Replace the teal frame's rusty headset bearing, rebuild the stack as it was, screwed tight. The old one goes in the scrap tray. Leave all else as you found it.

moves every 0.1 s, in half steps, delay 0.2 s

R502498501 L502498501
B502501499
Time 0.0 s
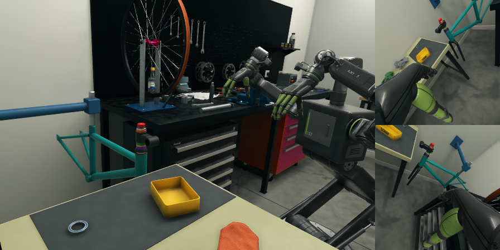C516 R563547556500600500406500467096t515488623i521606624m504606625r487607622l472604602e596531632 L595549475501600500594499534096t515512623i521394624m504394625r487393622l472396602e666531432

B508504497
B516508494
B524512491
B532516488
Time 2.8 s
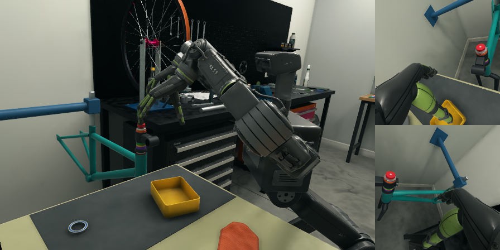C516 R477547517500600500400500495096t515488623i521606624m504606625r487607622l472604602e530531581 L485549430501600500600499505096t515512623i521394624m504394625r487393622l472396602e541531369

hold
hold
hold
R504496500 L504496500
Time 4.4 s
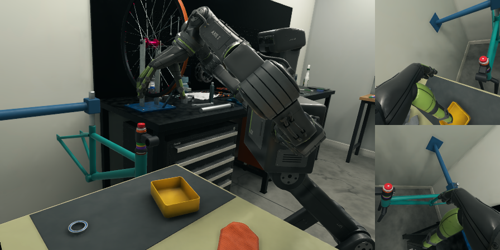C516 R476525517500600500400500495096t515488623i521606624m504606625r487607622l472604602e530510580 L484527430501600500600499505096t515512623i521394624m504394625r487393622l472396602e541510370

R502458500e500460500 L504456500e500460500
R502460500e498460500 L502460500e500462500
R502468498e498464502 L502468500e500464496
R502482500e500476504 L502482500e500476496
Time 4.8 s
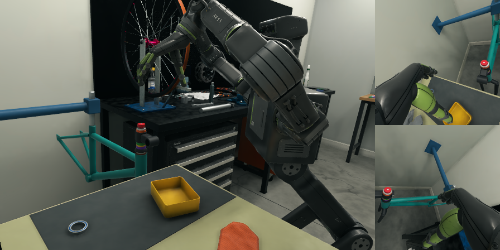C516 R476517517500600500400500495096t515488623i521606624m504606625r487607622l472604602e530502580 L484519430501600500600499505096t515512623i521394624m504394625r487393622l472396602e541502370

R502494500
hold
hold
hold
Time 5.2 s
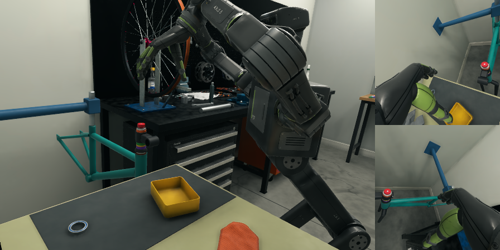C516 R476515517500600500400500495096t515488623i521606624m504606625r487607622l472604602e530499581 L484517430501600500600499505096t515512623i521394624m504394625r487393622l472396602e541499369

hold
E502510
L502498500 E508533
E514559
E517572
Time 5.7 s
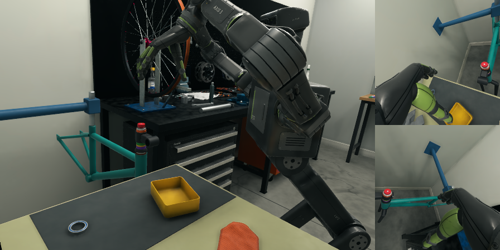C516 R476515517500600500400500495096t515488623i521606624m504606625r487607622l472604602e530499581 L484517430501600500600499505096t515512623i521394624m504394625r487393622l472396602e541499369

E515562
hold
hold
hold
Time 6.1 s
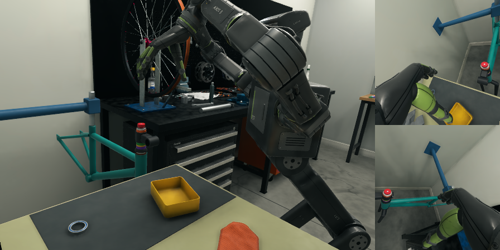C516 R476515517500600500400500495096t515488623i521606624m504606625r487607622l472604602e530499581 L484517430501600500600499505096t515512623i521394624m504394625r487393622l472396602e541499369

hold
hold
hold
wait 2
Li501500500r500507501l500501500
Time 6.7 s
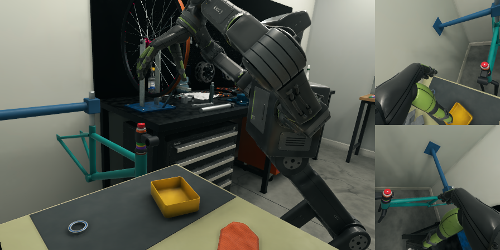C516 R476515517500600500400500495096t515488623i521606624m504606625r487607622l472604602e530499581 L484517430501600500600499505096t515512623i521394624m504394625r487393622l472396602e541499369

Li502500500m501500500r500533498l502518507
Lm502500500r502561474l505549500
Li502500500r502555453l507563474
Lr504531452l505544455
Lr502506471l503515461
Lr500501488l500500480
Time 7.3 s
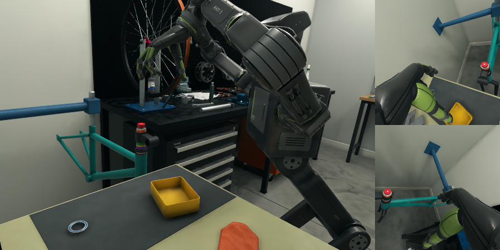C516 R476515517500600500400500495096t515488623i521606624m504606625r487607622l472604602e530499581 L484517430501600500600499505096t515512623i523395624m506394625r490457587l477456592e541499369

Lr500500494l501500494
R502502500500500502500t500505501i500495501m500495500r500495500l500497502 L501502504500502500500t500490501i500514501m500511500l501500496
R502510498499496504500 L496508512500504500500t500488501i500515501m500512500
R501526494499494510500i500493501m500495500r500495500l500497502 L490518525500510500500t500487501i500513500m500512500
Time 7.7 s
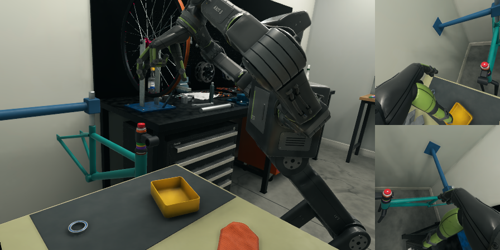C516 R476515517500600500400500495096t515488623i521605624m504606625r487607622l472604602e530499581 L484517430501600500600499505096t515512623i524395624m506394625r490460567l478461562e541499369

R499544490499490518500t500506500i500494500m500495500r500495500l500496502 L480532542500518500500t500488500i500511500m500512500
R498562488497486524500t500506500i500495500m500495500r500495500 L472544557500524502500t500487500i500512500m500512500
R496572487496482528500t500506500i500496500m500495500r500495500l500497501 L464554568500528502500t500488500i500506500m500512500
R496578485494480529500t500506500i500495500m500495500r500495500l500499501 L461560575500532500500t500495500i500505500m500505500
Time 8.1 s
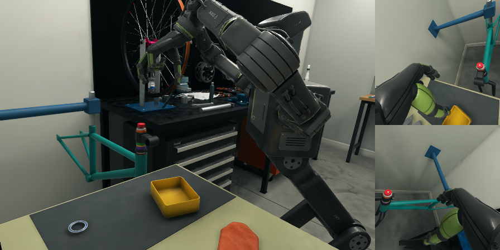C516 R475522515490599499401490489087t515496624i521596626m504599625r488599622l472599605e531505586 L481522437501600500600499495068t515495624i524414626m506411625r490460566l479461560e536501372

R498580484494480529500t500506500m500495500r500495500 L460564579500534500500t500496500m500505500e454528536
R498580484492480529500t500506500i500496500m500495500r500495500l501491504 L462564579502534502500t500499500i500502500m500502500e456528538
R496578483490480529500t500506500i500495500m500495500r500495500l500499501 L463562578502534502500t501484498i499508499m500509498r500500499l500500498
R496578483490482529500t500506500m500495500r500495500l500498501 L464564572502532502500t500495500i500503500m500503500r500500501l501500500
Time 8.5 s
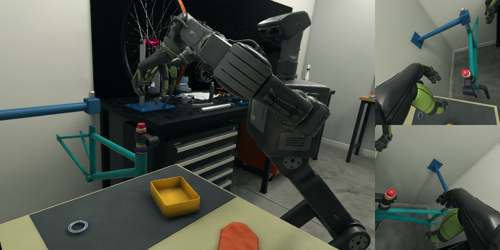C516 R473539512469595492408468476074t515503624i521591625m504593625r488593622l472597606e534518594 L472536453501600499596499472051t515487624i524421626m506420625r490460566l479461560e526507380

R496580485490482529500t500505500i500495500m500495500r500495500l500495501 L464570566502528502500t500501500i500499500m501499500r500500501
R498566486491484523500t500505500i500495500m500495500r500495500l500495502 L473560549500522502500r500500501l500500501
R499540490494490515500t500505500i500495500m500495500r500495500l500495501 L488538525m500498500
R499520494497494510500i500495500m500495500r500495500l500494500 L499518504
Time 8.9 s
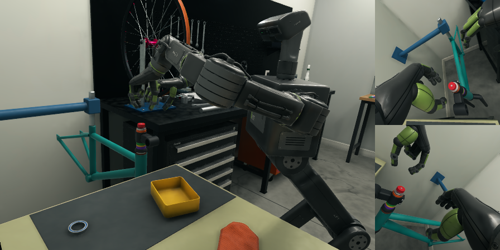C516 R472556508453586480421449467061t515510624i521585625m504587625r488587622l472590609e538531599 L464551469500600500587499451043t515482624i524423625m506423625r490460566l479461560e517516389

R501512494497496506500t500504500i500495500m500495500r500495500l500496500 L505512497502500500500
R501512496497496506500t500503500i500495500m500495500r500495500l500496500 L502512498
R499514496497496506500t500504500i500495500m500495500r500495500l500495500 L500512500
R499516494497496506500i500495500m500495500r500495500e502530500 L500512500500502500500
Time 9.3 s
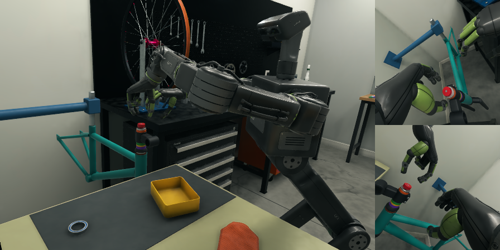C516 R471561506448582475426443465050t515514624i521579625m504581625r488581622l472584609e539535600 L463556470500600500586500448048t515484624i524422625m506422625r490460566l478461560e517518389

R501514494497496504500t500504500i500495500m500495500r500495500l500496500e502552498 L502514500e500502498
R501512492497496506500i500495500m500495500r500495500l500495500e507572497 L502514498
R501512490497496506500t500504500i500495500m500495500r500495500l500495500e509586491 L502510500
R501516494497498506500t500504500i500495500m500495500r500495500l500495500e516600486 L500514500
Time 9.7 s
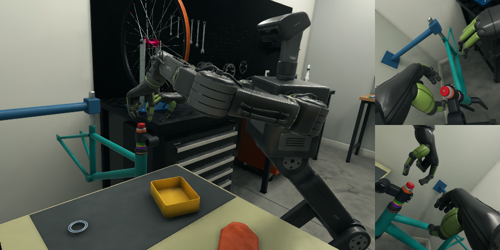C516 R471565505446580472429439464040t515518624i521573625m504574625r488574622l472579609e540545600 L463559471500600500585500447048t515484624i524422625m506422625r490460566l478461560e517519389

R497520495497498506500t500504500i500494500m500495500r500495500l500495500e523614477 L500510500
R495528495497496508500t500504500i500494500m500495500r500495500l500495500e531620468 L502510498
R495532493495496507500t500504500i500494500m500495500r500495500l500495500e538612463 L502508498
R495532493495496507500t500504500i500494500m500495500r500495500l500495500e538596459 L503506496
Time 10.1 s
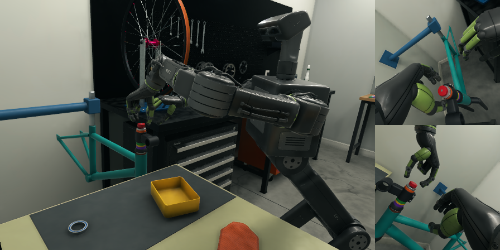C516 R470569504444577469433436463029t515523624i521566626m504568625r488568622l472572609e545568595 L463562471500600500585500447048t515484624i524422625m506422625r490460566l478461560e516520389

R495532491497496508500t500504500i500494500m500495500r500495500l500495500e536580461 L503506496
R492538489497496508500t500504500i500494500m500495500r500495500l500495500e534570458 L502506498
R483556479495496507500t500504500i500494500m500495500r500495500l501494500e536578443
R476574472495496505500t500505500i500494500m500495500r500495500l501494500e535580428 L502500500
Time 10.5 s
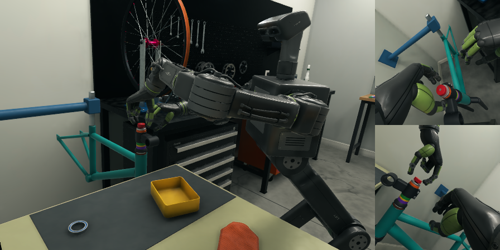C516 R468576502441573465438431463018t515527624i521559626m504562625r488562622l472566609e552586586 L463564471500600500585500448048t515484624i524422625m506422625r490460566l478461560e516521389

R474574468497498504500t500505500i500494500m500495500r500495500l500494500e524566433 L502500498
R476560470t500505500m500495500r500495500l500495500e512544445
R485540478t500505500m500495500r500495500l500495500e505526462
R492524487t499505500m500495500r500496500l500495500e503514476
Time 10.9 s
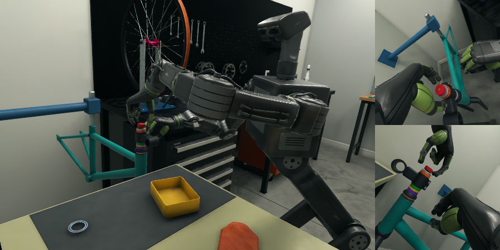C516 R463591497439570462441428463006t516533624i521552626m504556626r488556622l472558609e558600573 L463564471500600500585500448048t515484624i524422625m506422625r490460566l478461560e516521389

Rt499505500e501506490
R500500498t500505500
Rt500505500
Rt501513495i499493497m500497498
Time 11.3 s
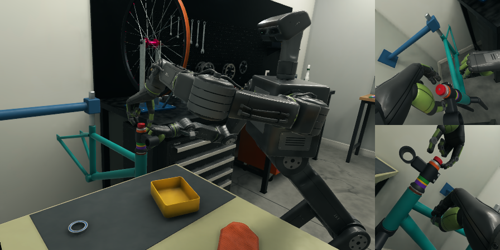C516 R461596494439570462441428463000t515538625i521551626m504551626r488551622l472553609e558602570 L463564471500600500585500448048t515484624i524422625m506422625r490460566l478461560e516521389

Rt503524489i499486494m500494496
Rt504530485i499483492m500492496
R502496500m501493496 L504496499
R504496501t503518492i499488495m501496498
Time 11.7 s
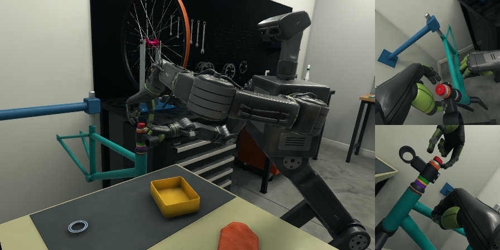C516 R461596494439570462441428463000t514544623i522550626m504549624r488551622l472553609e558602570 L463564471500600500585500448048t515484624i524422625m506422625r490460566l478461560e516521389

Rt503508496i502492497m501498499
Rt501499499i502497499m499500500
Rt500497499i499499499
Rt500498500
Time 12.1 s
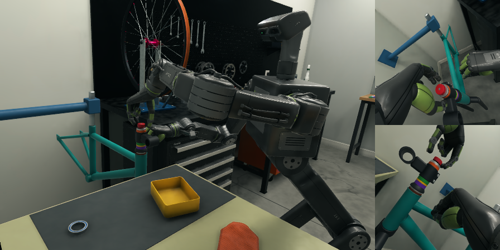C516 R461596494439570462441428463000t515545623i523551626m504549625r488551622l472553609e558602570 L463564471500600500585500448048t515484624i524422625m506422625r490460566l478461560e516521389

L502496500500512500500t500494500i500505500m500505500
L502496500500536500500
Rt500501500 L502498498500558500500i500505500m500505500
Rm501500500 L501500496500576500500t500495500
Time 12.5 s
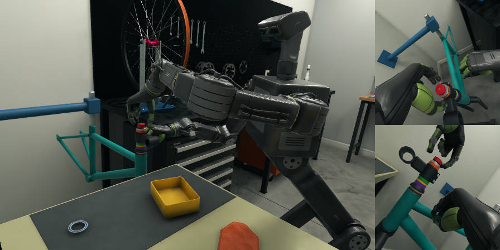C516 R461596495439570462441428463000t514542623i522551625m503549625r488551622l472553609e558602570 L463564471500600500581500442043t515482624i524424625m506424625r490460566l478461560e516522388

Ri499498500 L500498498500588502500t500498500i500502500m500502500
L502498500500592502500t501488498i499507499m500506499r500500499l500500499
L502498500500594502500t500501500i500501500m500501500r500500499l501500500
R502496500 L502498500498594502500r500499500
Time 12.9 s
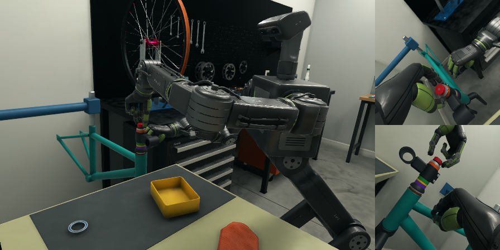C516 R461596494439570462441428463000t514542623i522552626m504550625r488551622l472553609e558602570 L463564471500600500537500407034t515477624i524428625m506428625r490460566l478461560e514530391

Rt501502500 L502498500498590502500t499506501r500500501e477498579
Ri500498499 L504498501500582500500
L502498498500564500500
L500500498500542502500
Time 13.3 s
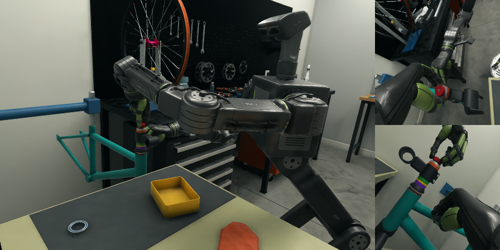C516 R461596494439570462441428463000t514542623i522551626m504550625r488551622l472553609e558602570 L463564471500600500471500404033t515477624i524429625m506429625r490460566l479461560e509531407

L500500498498526502500
L500500500498524500500
L498502500500524500500
L498502500500522502500
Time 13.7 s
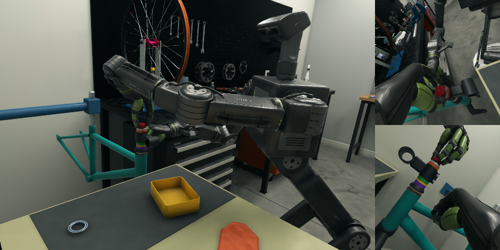C516 R461596495439570462441428463000t515542623i522552626m504550625r488551622l472553609e558602570 L463564471500600500443500418034t515478624i524429625m506429625r490460566l479461560e507530417

L500500498500516502500
L502498498500508500500
hold
hold
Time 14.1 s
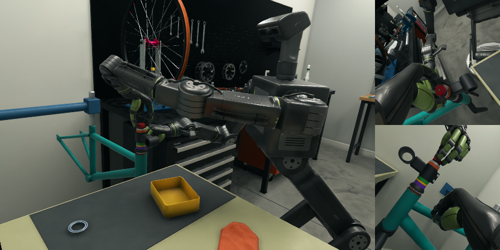C516 R461596495439570462441428463000t515542623i522552626m504550625r488551622l472553609e558602570 L462565472500600500432500427034t515478624i524429625m506429625r490460566l479461560e507529424

hold
Ri499497499
hold
L505500497
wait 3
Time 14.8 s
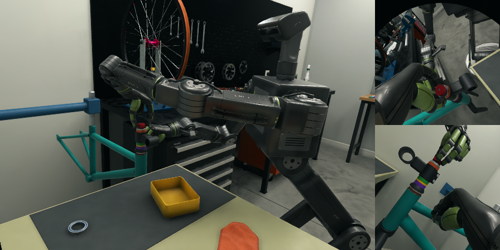C516 R461596495439570462441428463000t515542623i521551626m504550625r488551622l472553609e558602570 L462565471500600500432500427034t515478624i524429625m506429625r490460566l479461560e507529423

L502498498t500494500i500510500m500510500
L500496498
Lt500494500i500505500m500505500
Lt500495500i500500499m500499500
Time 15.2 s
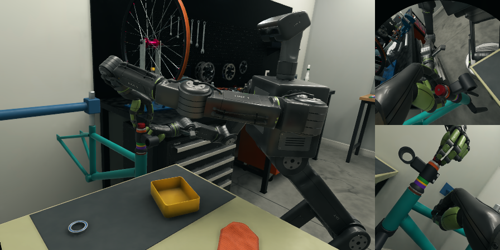C516 R461596495439570462441428463000t515542623i521551626m504550625r488551622l472553609e558602570 L462565471500600500432500427024t515474625i524435626m506435626r490460566l479461560e507529424

Lt500495499i499505499m500504499r500500499
Lt501484495i498512497m500511496r500500497l500500498
Lt503474489i497518494m499517493
L503498496500498500500t503470487i497519493m499517492r500500497l500500497
